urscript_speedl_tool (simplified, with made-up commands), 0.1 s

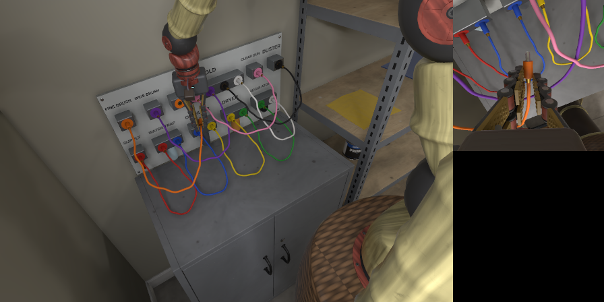R -142 499 673, -1 100 9, 99 0 13, 12. Base. Camera 781, -8 68 73, 99 11 0

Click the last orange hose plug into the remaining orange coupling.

speedl(in_tool([0.072, -0.044, -0.035, 0.04, -0.07, -0.71]), a=5)
rq_move(254)
set_base([0.000, 0.000, 0.00])
